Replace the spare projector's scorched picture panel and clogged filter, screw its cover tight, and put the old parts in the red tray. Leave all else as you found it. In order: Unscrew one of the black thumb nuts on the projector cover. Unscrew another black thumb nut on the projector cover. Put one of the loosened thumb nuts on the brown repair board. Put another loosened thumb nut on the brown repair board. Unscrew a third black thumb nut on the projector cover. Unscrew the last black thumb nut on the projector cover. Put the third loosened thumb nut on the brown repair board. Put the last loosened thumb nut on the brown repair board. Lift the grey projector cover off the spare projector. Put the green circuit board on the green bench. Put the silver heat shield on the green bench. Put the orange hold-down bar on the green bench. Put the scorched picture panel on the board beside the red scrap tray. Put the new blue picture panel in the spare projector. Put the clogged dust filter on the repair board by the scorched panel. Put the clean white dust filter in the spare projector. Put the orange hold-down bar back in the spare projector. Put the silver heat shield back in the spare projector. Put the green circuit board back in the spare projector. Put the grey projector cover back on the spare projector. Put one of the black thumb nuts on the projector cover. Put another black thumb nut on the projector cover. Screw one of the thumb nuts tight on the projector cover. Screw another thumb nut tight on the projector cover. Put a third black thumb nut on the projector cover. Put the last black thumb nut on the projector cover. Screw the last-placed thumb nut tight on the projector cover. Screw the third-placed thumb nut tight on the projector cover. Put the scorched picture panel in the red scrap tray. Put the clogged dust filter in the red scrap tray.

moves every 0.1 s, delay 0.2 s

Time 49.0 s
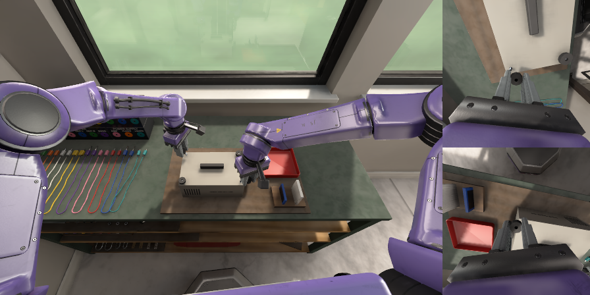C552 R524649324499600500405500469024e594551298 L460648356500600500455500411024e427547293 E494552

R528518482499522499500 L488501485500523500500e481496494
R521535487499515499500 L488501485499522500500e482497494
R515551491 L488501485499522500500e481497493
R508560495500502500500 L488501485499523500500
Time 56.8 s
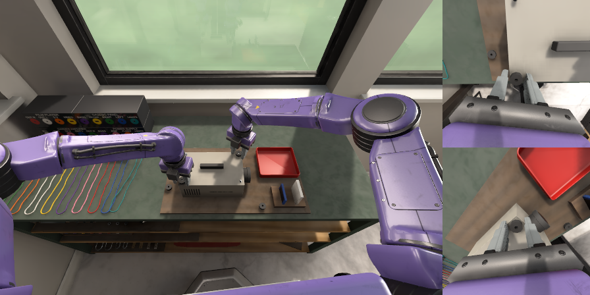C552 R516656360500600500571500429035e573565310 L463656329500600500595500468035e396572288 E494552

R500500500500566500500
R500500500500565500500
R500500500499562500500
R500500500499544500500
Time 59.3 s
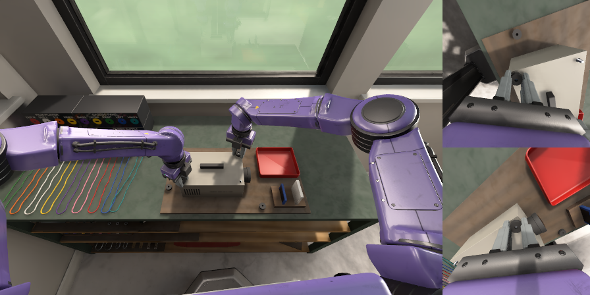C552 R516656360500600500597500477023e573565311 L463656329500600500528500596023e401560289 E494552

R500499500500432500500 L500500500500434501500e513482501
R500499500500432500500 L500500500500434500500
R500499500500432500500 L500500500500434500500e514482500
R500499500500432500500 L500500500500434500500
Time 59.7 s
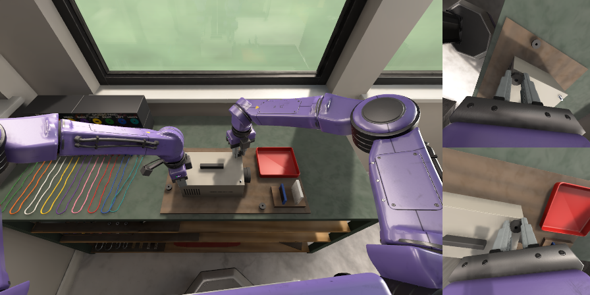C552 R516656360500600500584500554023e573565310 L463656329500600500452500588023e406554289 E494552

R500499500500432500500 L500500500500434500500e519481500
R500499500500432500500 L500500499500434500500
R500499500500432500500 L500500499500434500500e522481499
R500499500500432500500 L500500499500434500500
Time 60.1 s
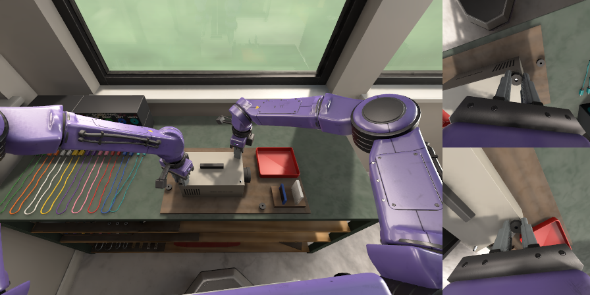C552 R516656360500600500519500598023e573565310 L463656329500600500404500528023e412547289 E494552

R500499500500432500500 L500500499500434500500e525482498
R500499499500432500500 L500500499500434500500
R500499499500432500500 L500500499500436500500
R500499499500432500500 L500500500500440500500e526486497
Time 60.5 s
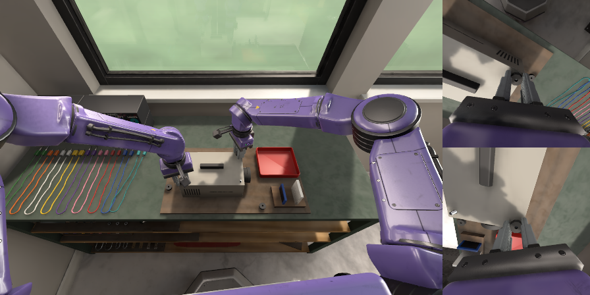C552 R516656360500600500442500581023e574565310 L463656329500600500413500451023e421541288 E494552

R500499499500433500500 L500500500500457500500
R500499499500438500500 L500500500500475500500
R500500499500456500500
R500500499500475500511 L500500500500497500511
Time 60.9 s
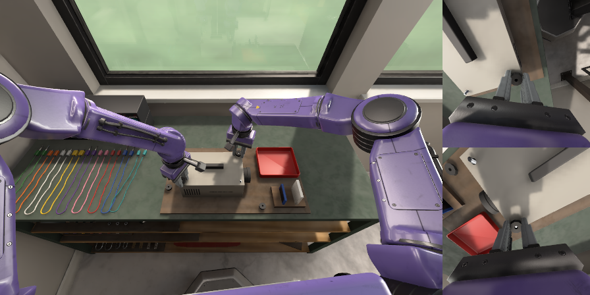C552 R516656360500600500401500515023e573565310 L463656329500600500459500409023e428537288 E494552

R500500499500490500500
hold
hold
R500499500500504500500 L500499500500504500500
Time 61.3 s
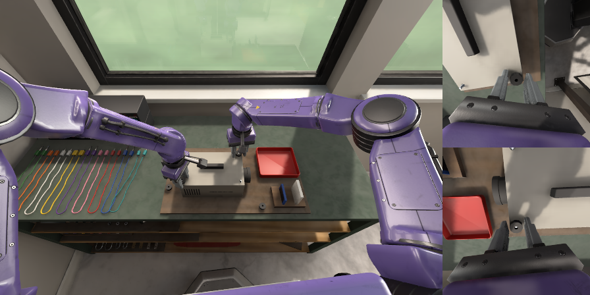C552 R516656360500600500401500484034e574565310 L463656329500600500464500407034e428537288 E494552

R500500500500523500500 L500499500500524500500
R500500500500545500500 L500500499500546500500e479511503
R500500500500562500500 L500500499500562500500
R500500500500568500500 L499500500500568500500e469519504
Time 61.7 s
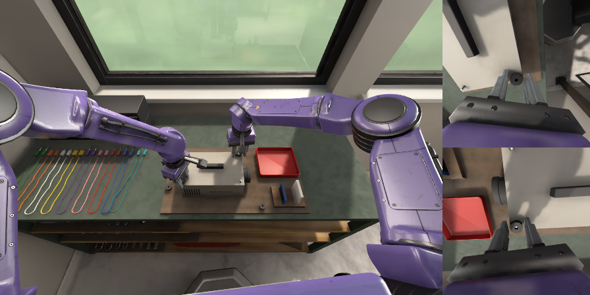C552 R516656360500600500400500498034e573565310 L463656329500600500450500413034e425538288 E494552

R500500500500570500500 L499500500500569500500
R500500500500570500500e498497500 L499500500500570500500e472522503
R500500500500571500500 L500500500500570500500
R500499500500571500500 L500500500500570500500e476523501
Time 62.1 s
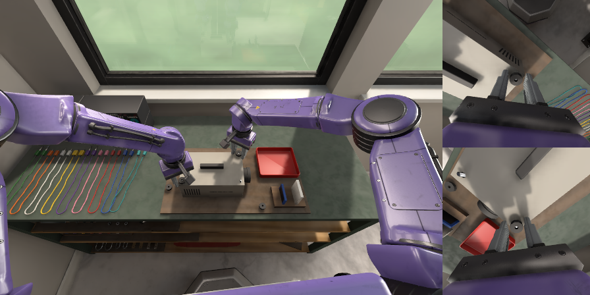C552 R516656360500600500429500570034e574565310 L463656329500600500403500475034e415545289 E494552

R500500500500570500500 L500500500500570500500
R500500500500570500500 L500500500500570500500e480523500
R500500500500570500500 L500500500500570500500
R500500500500570500500 L500500500500570500500e483521499
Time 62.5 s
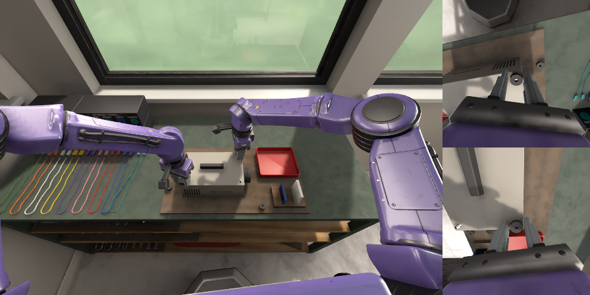C552 R516656360500600500505500600034e573565310 L463656329500600500417500555034e407552289 E494552

R500499500500570500500 L500500500501570500500
R500500500500571500500 L500500500501570500500e486521499
R500500500500571500500 L500500500500570500500
R500500500500571500500 L500500500500570500500
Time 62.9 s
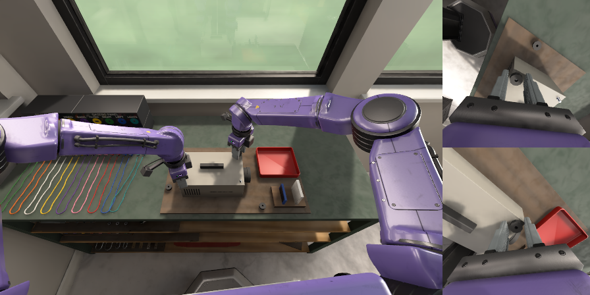C552 R516656360500600500577500564034e573565310 L463656329500600500485500599034e402559289 E494552

R500500500500570500500 L500500500500570500500e490518498
R500500500500570500500 L500500500500570500500
R500500499500570500500 L500500500500570500500e491519498
R500499499500570500500 L500500500500570500500
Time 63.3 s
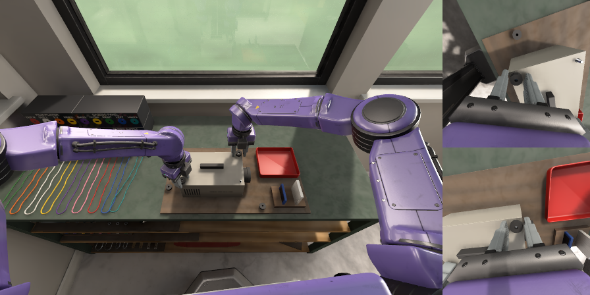C552 R516656360500600500599500485034e574566310 L463656329500600500564500577034e399565288 E494552

R500500499500570500500 L500500500500570500500e493517498
R500500500500571500500e498498500 L500500500500570500500
R500500500500571500500 L500500500500570500500
R500500500500570500500 L500500500500570500500
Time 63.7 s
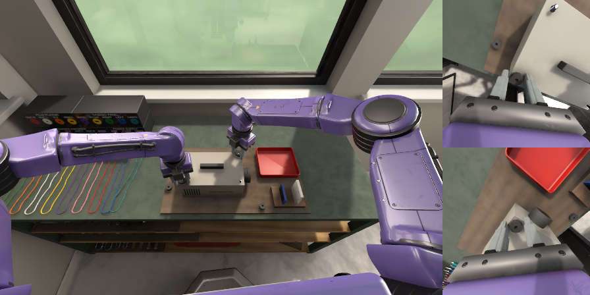C552 R516656360500600500555500417034e574566310 L463656329500600500600500505034e396571288 E494552

R500500500500570500500 L500500500500571499500e496514498
R500500500500566500500 L500500500500567499500
R500499500500547500500 L500500499500547500500
R500499500500525500500 L500500500500525500500
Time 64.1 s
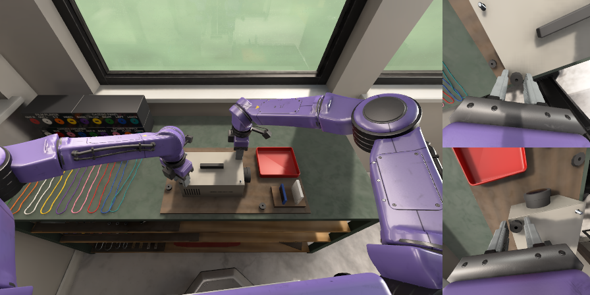C552 R516656360500600500475500403034e573565310 L463655329500600500570500429034e395575287 E494552

hold
hold
hold
hold
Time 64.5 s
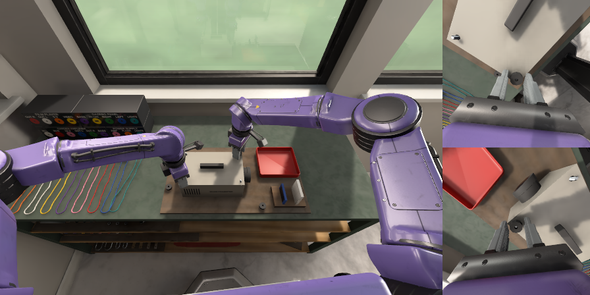C552 R516655360500600500446500416034e574565310 L463655329500600500544500410034e395576287 E494552

R500500500500500500483 L500500499500499500483
hold
hold
hold
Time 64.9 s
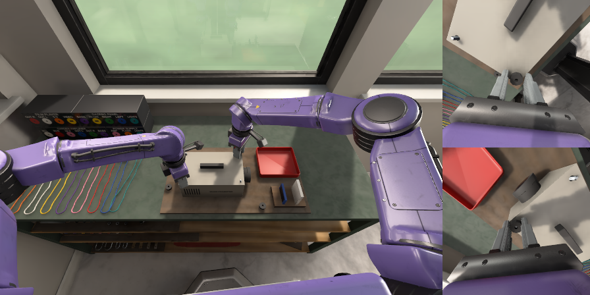C552 R516655360500600500446500416024e574565310 L463655329500600500545500411024e395576287 E494552

R500500500500487500493 L500500500500488500500e500500500
R500500500500465500504 L500499500500466500493
R500500500500445500500 L500499500500445500500e502491501
R500500500500434500500 L500499500500434500504
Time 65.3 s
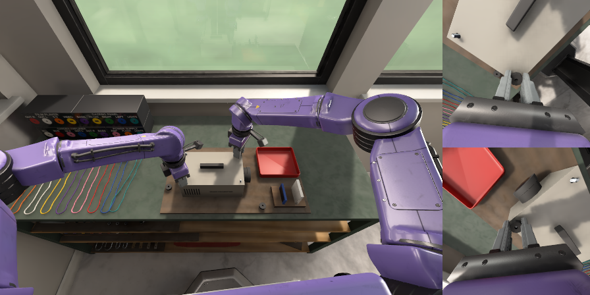C552 R516655360500600500459500409023e574565310 L463656329500600500557500418024e395575287 E494552

R500500500500431500500 L500499500500431500500e504488502
R500500500500430500500 L500499500500430500500
R500500500500430500500 L500499500500430500500e505486502
R500500500500429500500 L500499500500430500500
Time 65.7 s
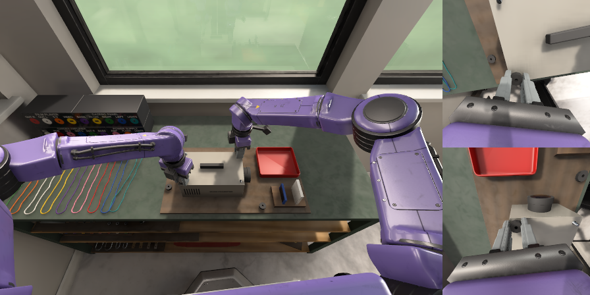C552 R516656360500600500536500407023e574565310 L463656329500600500599500483024e396571288 E494552

R500500500500429500500 L500499500500430500500e507485502
R500500500500429500500 L500499500500430500500
R500500500500430500500 L500499500500430500500e508485502
R500500500500430500500 L500499500500430500500
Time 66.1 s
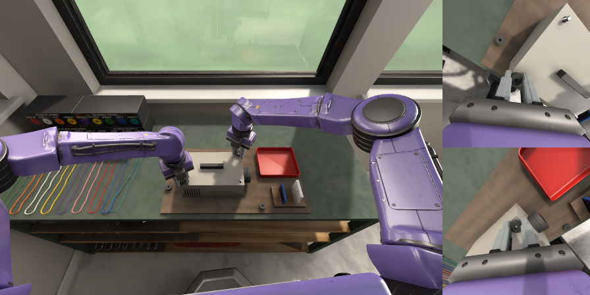C552 R516656360500600500594500465023e573565310 L463656329500600500579500562024e398565288 E494552

R500500500500430500500 L500499500500430500500e510484502
R500500500500430500500 L500499500500429500500
R500500500500430500500 L500499500499429500500e511482501
R500500500500429500500 L500499500499430500500
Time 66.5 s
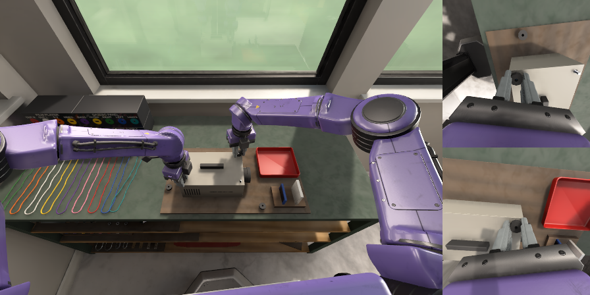C552 R516656360500600500589500546023e573565310 L463656329500600500507500600024e402560289 E494552

R500500500500429500500 L500499499499430500500e514482501
R500500500500429500500 L500499499499430500500
R500500500500430500500 L500499499500430500500e517481500
R500500500500430500500 L500499499500430500500
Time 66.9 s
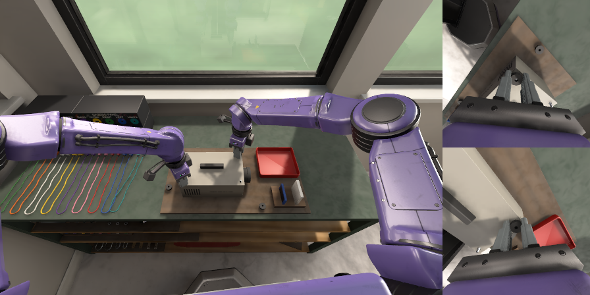C552 R516656360500600500525500597023e573565310 L463656329500600500430500572024e407553289 E494552

R500500500500430500500 L500499499500430500500e521480500
R500500500500429500500 L500499499499430500500
R500500500500429500500 L500499499499430500500e525480499
R500500500500429500500 L500499499500430500500
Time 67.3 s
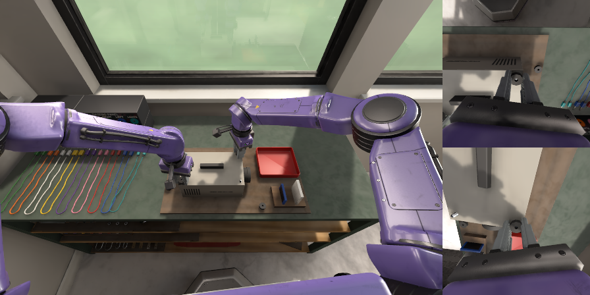C552 R516656360500600500445500584023e573565310 L463656329500600500400500497024e414546289 E494552

R500500500500430500500 L501499499500431500500e528481497
R500500500500430500500 L501499499500432500500
R500500500500442500500 L501499499500444500500
R500500500500463500500 L501499499500464500500
